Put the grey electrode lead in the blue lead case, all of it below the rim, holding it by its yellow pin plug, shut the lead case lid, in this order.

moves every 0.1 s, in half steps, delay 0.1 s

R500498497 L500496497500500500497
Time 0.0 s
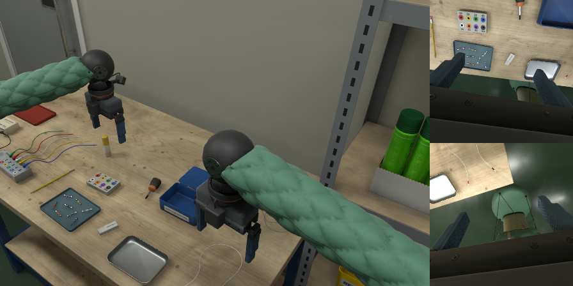C536 R507654373500600500577500436110e595621285 L424667484500600500577500436110e315638425

L508498496
L521498494500498500492
L540500491
L562502491500496500487
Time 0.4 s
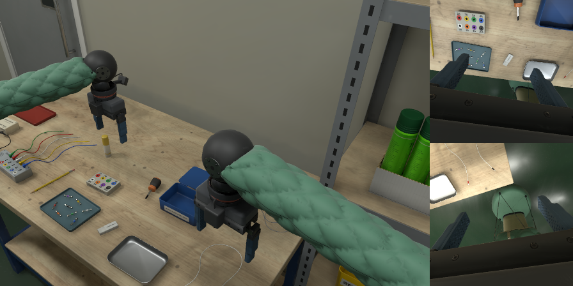C536 R507654374500600500577500436110e594621285 L427667484500600500577500437099e317638426

L583506490500494500500e568460524
R501498496 L602508488501494498486e582452525
L621510484501492498500e603448529
L629514483500492500485e616452532
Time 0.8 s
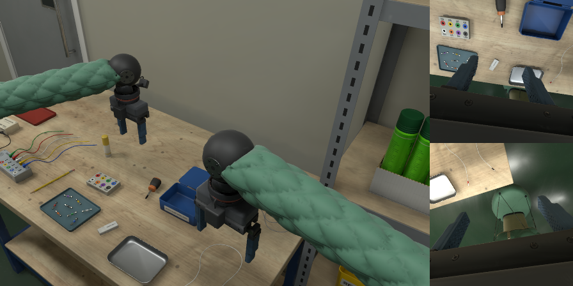C536 R507655373500600500577500436110e595621285 L449669482500600500580500441072e333627431

L632516483500492500500e624458531
L632518483501492498486e628466529
L632520483501490498500e628476526
L629524483501490498486e630482523
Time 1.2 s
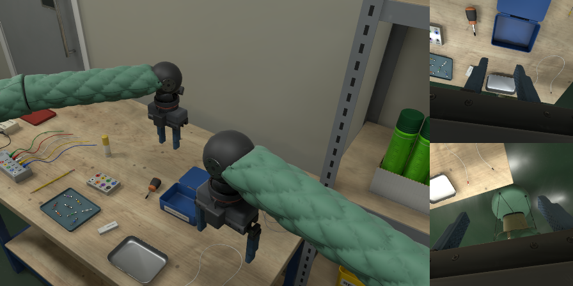C536 R507655373500600500577500436110e594620285 L473673479499600499583500445043e351620434

L628530485501492498500e632490521
L628536485501492498500e634500518
L625542485501492498500e634508515
L622552485501492498500e634516513
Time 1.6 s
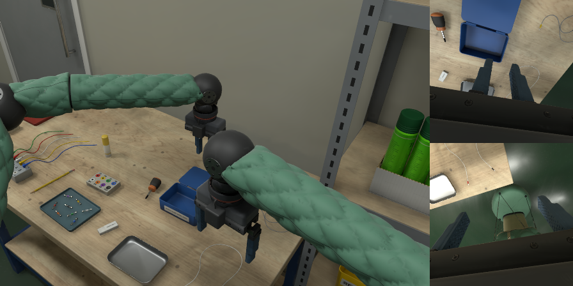C536 R507655373500600500577500436110e594620285 L499681477499600500587500450028e375617438

R500496497 L612558485501492498500e624526512
L601568486501494498497e616536512
L580566490e598538509
L560564492e582540510
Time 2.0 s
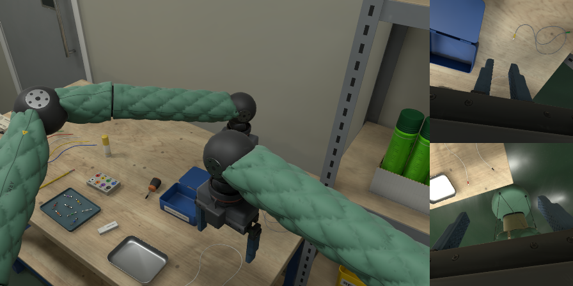C536 R507655373500600500577500436110e594620285 L524696474500600500589500455025e402621440

L541550494e561536508
L524534496
L511518496
L505506497
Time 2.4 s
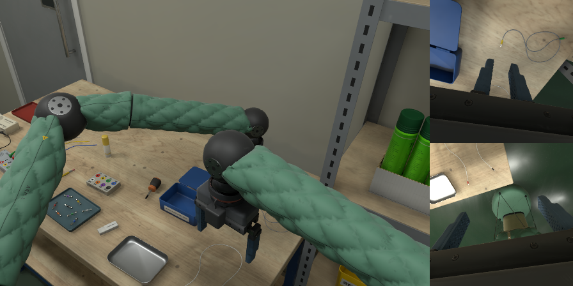C536 R507655373500600500577500436110e594620285 L530704474500600500589500455025e408624440

hold
hold
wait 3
L498492496
L497492495
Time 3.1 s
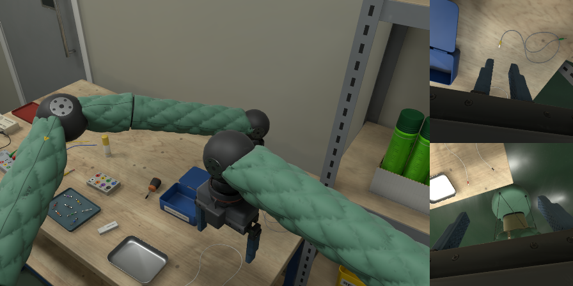C536 R507654373500600500577500436110e594620285 L530705474500600500589500455025e409625441

hold
hold
hold
L501506498
L501518498
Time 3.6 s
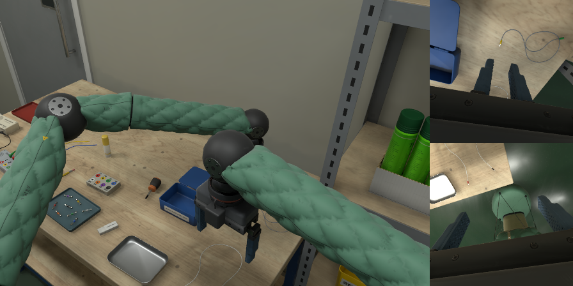C536 R507654373500600500577500436110e594620285 L530704473500600500589500455025e409625441

L498534499500502500500
L498548499e522532510
L498564499500504500500e527538511
L501570498500506500500e523558519
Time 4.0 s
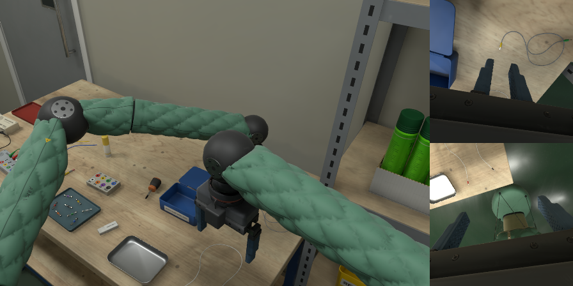C536 R507654373500600500577500436110e594620285 L530711474500600500589500454025e409628442

L500566500e516574525
L499556502500502500500
L500540500
L500526497
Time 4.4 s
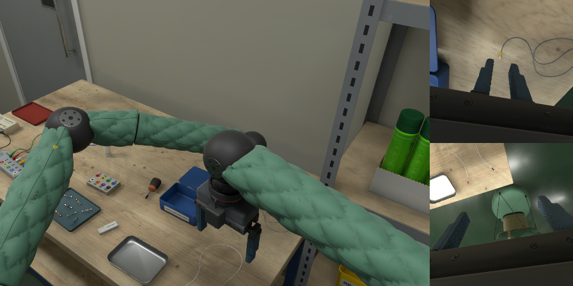C536 R507655374500600500577500436110e594620285 L530727474500600500587500451025e410639446

L500510497
hold
hold
hold
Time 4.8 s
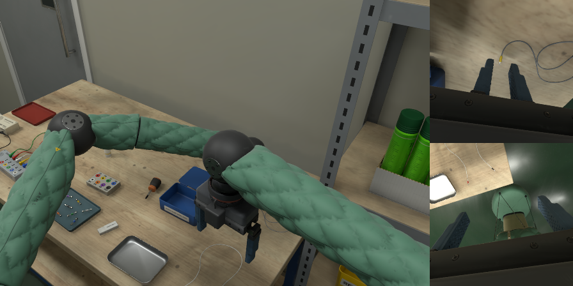C536 R507654373500600500577500436110e594620285 L530729474500600500587500451025e410640446

hold
hold
L501496496
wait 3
L498508496
L495520496
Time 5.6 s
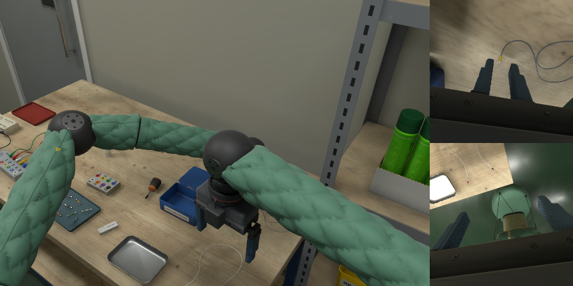C536 R507654373500600500577500436110e594620285 L530729474500600500587500451025e410640446

L495530496500498500500
L497532497
L500526497e522522502
L500518497
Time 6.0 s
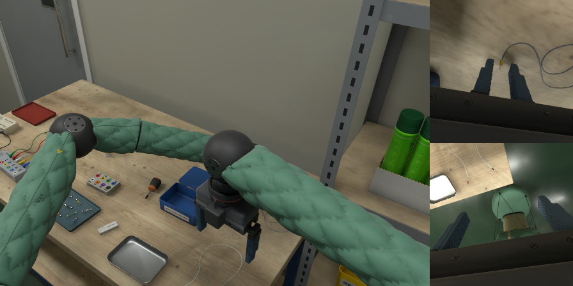C536 R507654373500600500577500436110e594620285 L530735474500600500588500452025e410643447

hold
L500500497
L500500497500498500475
hold
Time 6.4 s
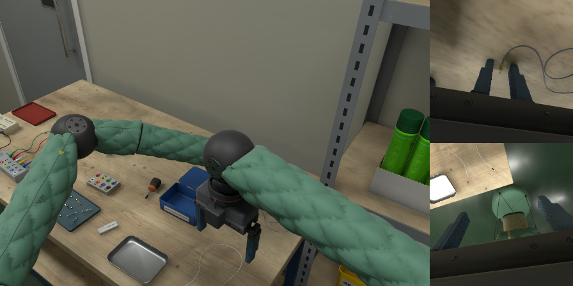C536 R507654373500600500577500436110e594620285 L530738474500600500588500452025e411643447

L500500497500500500500
hold
hold
hold
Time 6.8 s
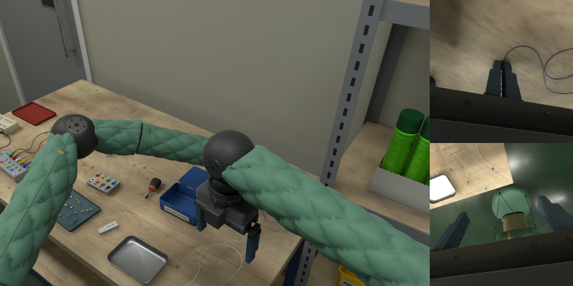C536 R507654373500600500577500436110e594620285 L530738474500600500588500452004e411643447

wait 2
L500488497
L500474497
L503446497
L505422494500498500500e513478490
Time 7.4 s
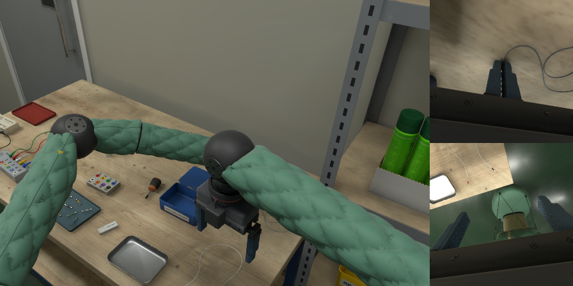C536 R507655374500600500577500436110e594620285 L530736474500600500588500452004e411643447

L511394493500494500500e518462484
L516380490502490501500e523458480
L524368489502484501500e530456478
L530364488500480500500e539456475
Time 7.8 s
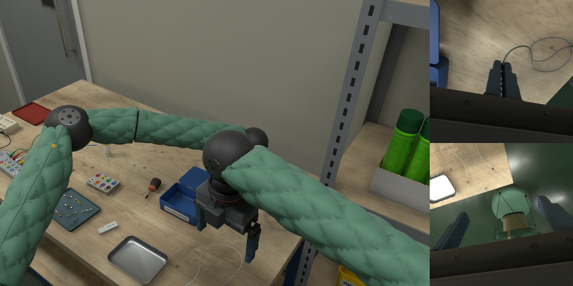C536 R507654373500600500577500436110e594620285 L532717473500600500590500456004e410634444

L534364486500478500500e545458472
L534366486500474500500e551458469
L537362483500472500500e556456466
L535360485500472500500e559458462
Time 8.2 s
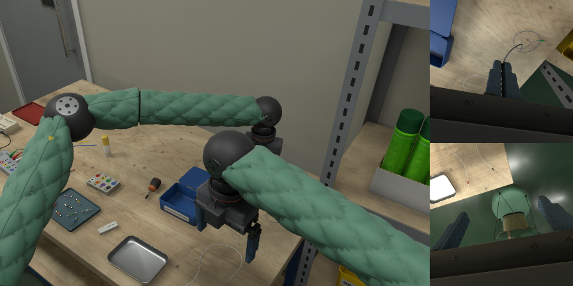C536 R507655373500600500577500436110e594620285 L539686471500600500596500473004e417619436

L534364484500474500500e561464462
L535364485502474501500e568466457
L535366485502474501500e575470455
L534370486500472500500e576474453
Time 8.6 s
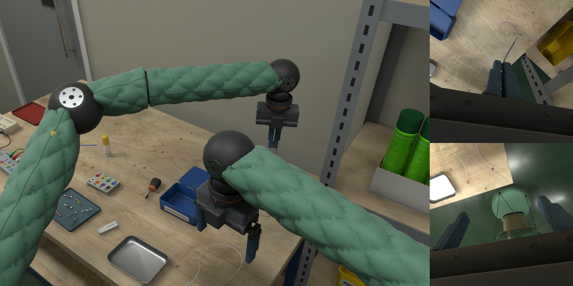C536 R507654373500600500577500436110e594620285 L546661468500600500599500490004e424611430

L528378487501474498500e575480455
L523392488501476498500e574486457
L516406490500478500500e571494460
L511420493500482500500e566500466
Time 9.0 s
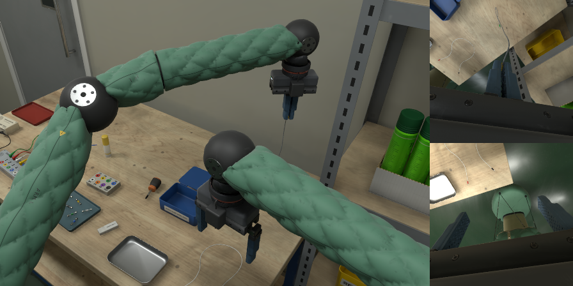C536 R507655373500600500577500436110e594620285 L552636466500600500600500509004e435603420

L505428497502488501500e562504471
L500436497502494501500e557508474
L497438497e555510473
L490438500500498500500e554510474
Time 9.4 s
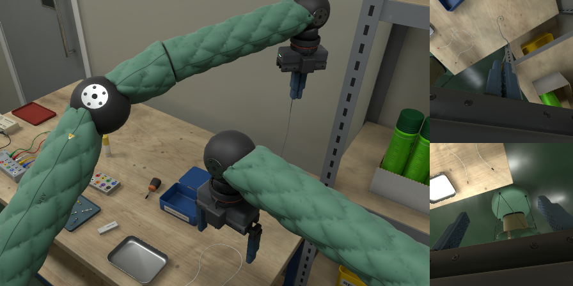C536 R507654373500600500577500436110e594620285 L554620465500600500598500518004e444600412

L483438499e546508478
L472438500e534506484
L460440501e521504486
L449444503e505498494
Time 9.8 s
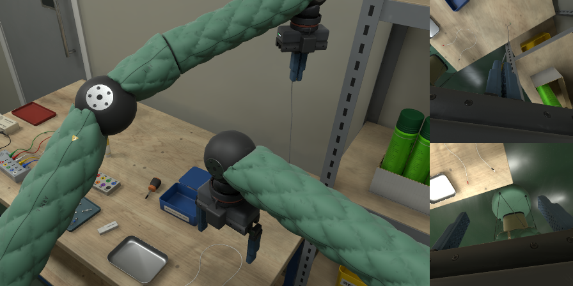C536 R507654373500600500577500436110e594620285 L552609465500600500598500519004e445597409

L435452504e482494503
L421458506e457490515
L406472509e432490524
L396482508e415490529
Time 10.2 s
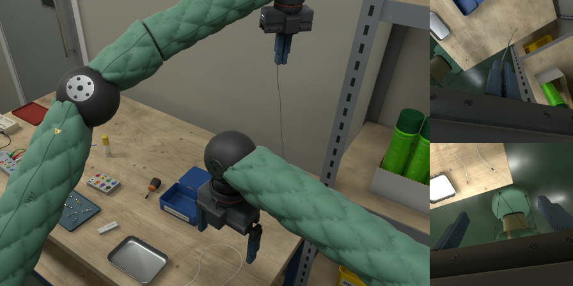C536 R507654373500600500577500436110e594620285 L537598467500600500598500519004e430590411

L386492511e404494530
L379494510e397500530
L376496510e395506528
L376496508e397508525
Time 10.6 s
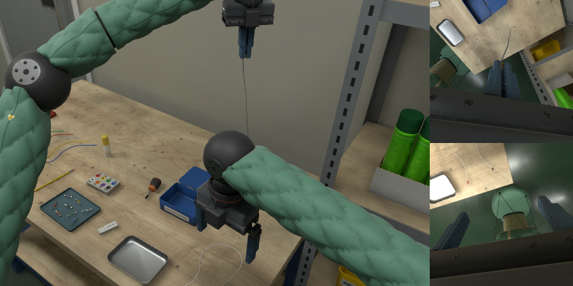C536 R507654373500600500577500436110e594620285 L514597469500600500598500519004e404588416

L378498507e403512522
L387496506e415514516
L397496507e424516511
L411496505e438516509
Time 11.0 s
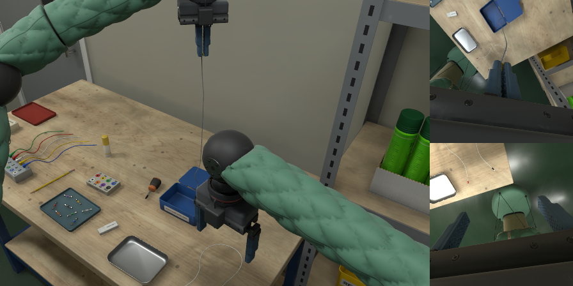C536 R507654373500600500577500436110e594620285 L489597472500600500598500519004e381589419

L423496503e450516508
L435496501e460516509
L448496501e472514506
L459496500
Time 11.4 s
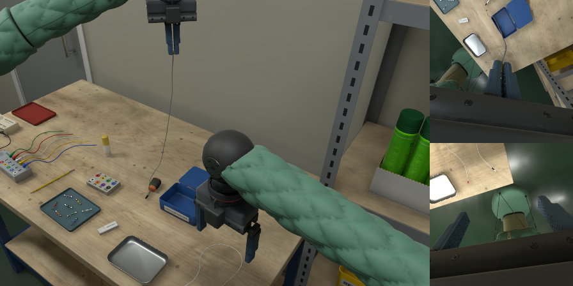C536 R507654373500600500577500436110e594620285 L473597473500600500598500519004e368591419

L473498499
L484496497
hold
L498496496
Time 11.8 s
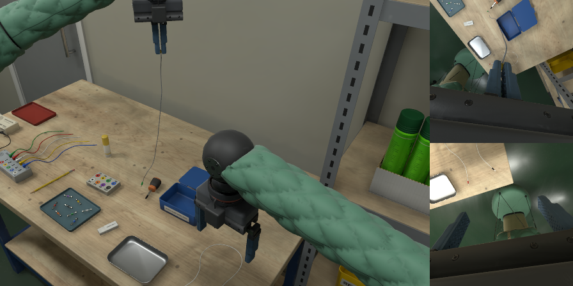C536 R507654373500600500577500436110e594620285 L468597474500600500598500519004e365592419

hold
hold
hold
hold
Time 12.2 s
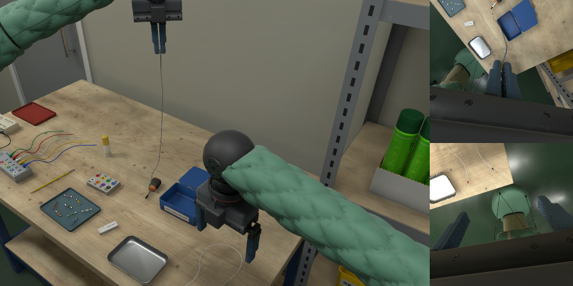C536 R507654373500600500577500436110e594620285 L468597474500600500598500519004e365592419

L501496493
hold
hold
hold
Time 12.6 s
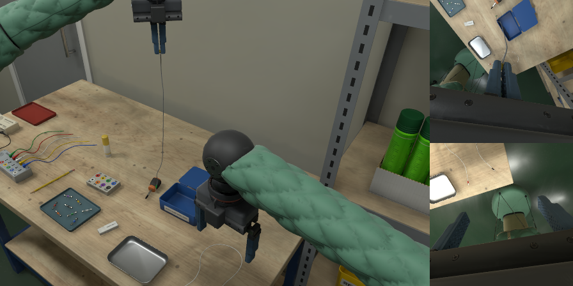C536 R507654373500600500577500436110e594620285 L468597473500600500598500519004e365592419

hold
hold
hold
hold
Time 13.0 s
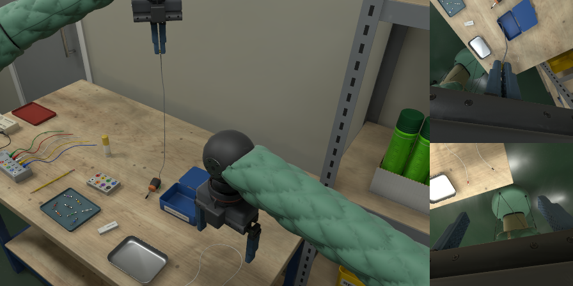C536 R507654373500600500577500436110e594620285 L468597473500600500598500519004e365592419

hold
hold
hold
hold
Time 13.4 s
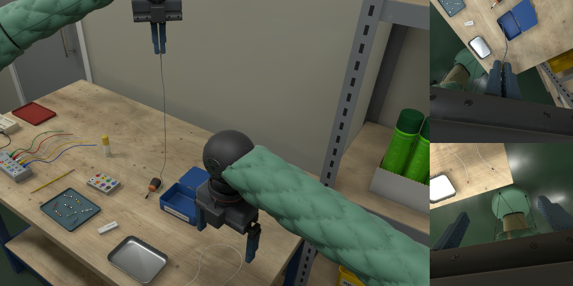C536 R507654373500600500577500436110e594620285 L468597473500600500598500519004e365592419

hold
hold
hold
hold
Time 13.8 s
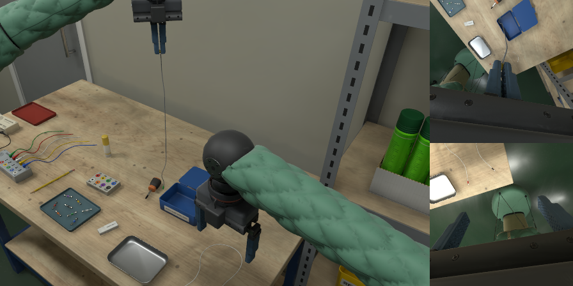C536 R507654373500600500577500436110e594620285 L468597473500600500598500519004e365592419

hold
hold
hold
hold
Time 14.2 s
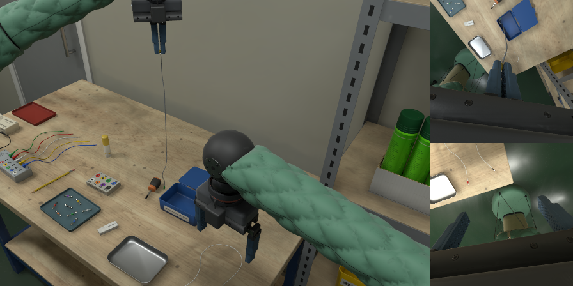C536 R507654373500600500577500436110e594620285 L468597473500600500598500519004e365592419

hold
hold
hold
hold
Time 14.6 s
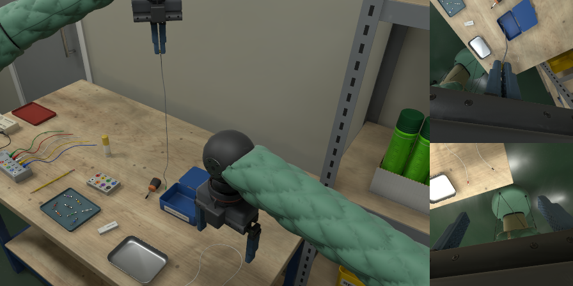C536 R507654373500600500577500436110e594620285 L468597473500600500598500519004e365592419

hold
hold
hold
hold
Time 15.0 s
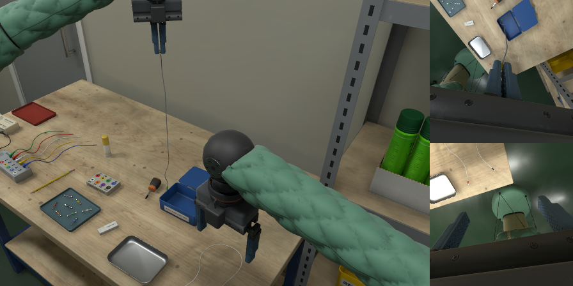C536 R507654373500600500577500436110e594620285 L468597473500600500598500519004e365592419

hold
hold
hold
hold
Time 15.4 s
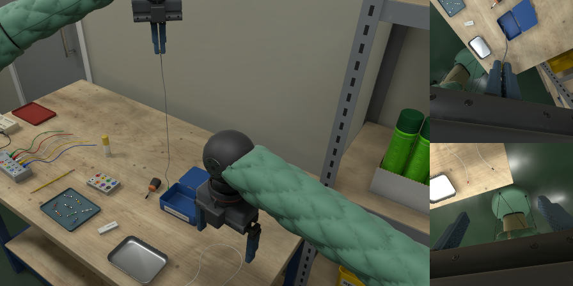C536 R507654373500600500577500436110e594620285 L468597473500600500598500519004e365592419

hold
hold
hold
hold
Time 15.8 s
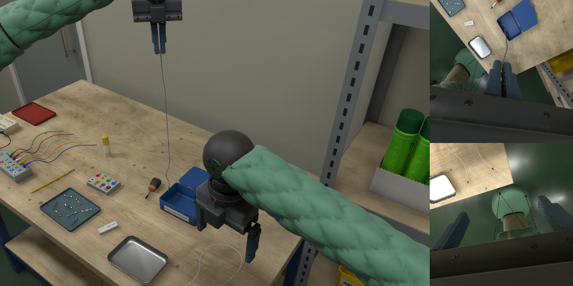C536 R507654373500600500577500436110e594620285 L468597473500600500598500519004e365592419

L529540493
L556582491e530524527
L560590492e531524525
L546564488e526518519
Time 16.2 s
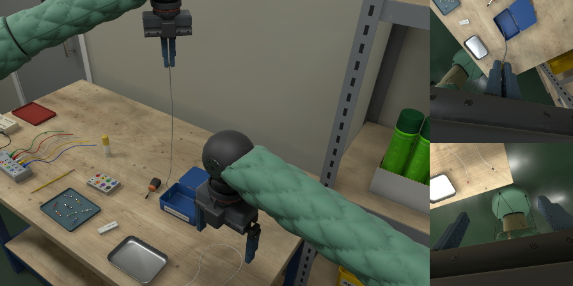C536 R507654373500600500577500436110e594620285 L475608473499600500598501519004e366594421

L533544485e523516516
L527536486e524514514
L523534488e524512514
L518534491e519514515
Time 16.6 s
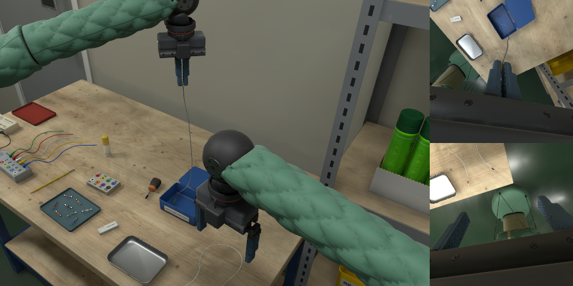C536 R507654373500600500577500436110e594620285 L482619471500600500598500519004e369597424

L505542497e507520516
L492550504e496526517
L480556509e486532520
L474556510e482532519
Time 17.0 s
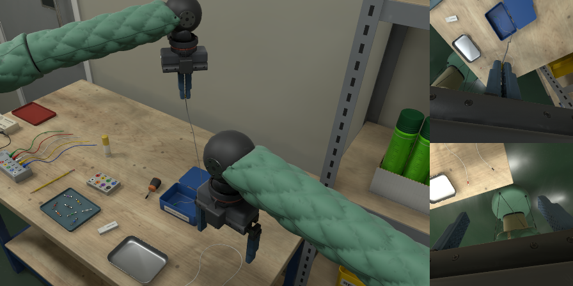C536 R507655373500600500577500436110e594620285 L482630472500600500598500519004e366601426

L464558510e475534518
L458560510e471536517
L460560509e471536517
L466560504500502500500e475536516
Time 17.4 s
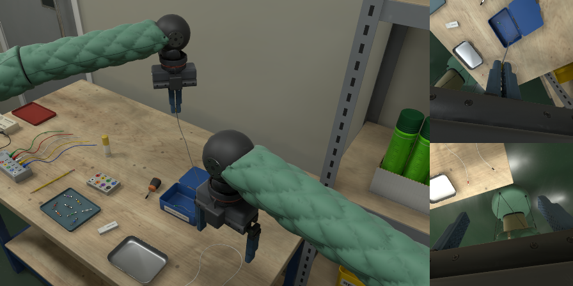C536 R507654373500600500577500436110e594620285 L474643475500600500598500519004e357608429

L483558496500506500500e487532516
L498560490500512500500e499530517
L510558485500520500500e509526520
L515558481500526500500e512526520
